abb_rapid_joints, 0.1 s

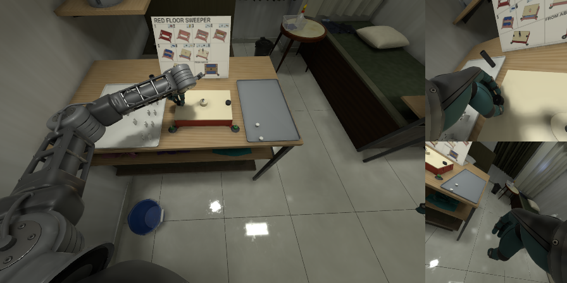R joints 64 97 -49 120 96 -65 8, 451 -408 1076, 0 0 -100, 95 30 0, 36, tips 15 21 124, 24 72 126, 6 72 125, -10 41 66. L joints 65 55 -65 91 41 -105 105, 584 430 916, 1 -1 -100, -21 -98 1, 26, tips 15 -26 124, 24 -66 125, 6 -66 125, -10 -40 66. Torso joints 297. Base. Head 29 61. Camera 217 32 1443, 42 23 -88, 49 -87 0
T_ROB_R: MoveAbsJ [64.4,97.4,-49.5,120.3,95.6,-64.6,8.3], vmax, fine, tool0;
T_ROB_R: g_MoveTo 35.9;
T_ROB_R: Set_thumb [15.1,21.4,124.1];
T_ROB_R: Set_index [24.0,72.4,125.7];
T_ROB_R: Set_middle [5.9,72.3,125.3];
T_ROB_R: Set_ring [-9.9,40.6,65.6];
T_ROB_L: MoveAbsJ [65.1,55.0,-65.3,91.5,40.5,-105.1,104.9], vmax, fine, tool0;
T_ROB_L: g_MoveTo 25.7;
T_ROB_L: Set_thumb [14.8,-25.5,124.1];
T_ROB_L: Set_index [23.9,-66.2,125.4];
T_ROB_L: Set_middle [5.9,-66.2,125.4];
T_ROB_L: Set_ring [-9.7,-40.3,65.8];
Set_torso [297.2];
Set_base [0.0,0.0,0.0];
Set_head [29.2,61.4];

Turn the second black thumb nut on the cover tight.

T_ROB_R: MoveAbsJ [64.4,97.6,-49.6,120.5,95.7,-64.4,8.3], vmax, fine, tool0;
T_ROB_R: g_MoveTo 36.2;
T_ROB_R: Set_thumb [14.7,20.7,124.3];
T_ROB_R: Set_index [24.0,72.3,125.7];
T_ROB_R: Set_middle [6.0,72.8,125.4];
T_ROB_R: Set_ring [-9.9,40.5,65.1];
T_ROB_L: MoveAbsJ [65.4,50.9,-64.2,86.4,40.4,-111.8,112.5], vmax, fine, tool0;
T_ROB_L: g_MoveTo 8.0;
T_ROB_L: Set_thumb [15.4,-30.1,123.6];
T_ROB_L: Set_index [23.9,-63.2,125.4];
T_ROB_L: Set_middle [5.9,-63.2,125.4];
T_ROB_L: Set_ring [-9.8,-40.2,65.9];
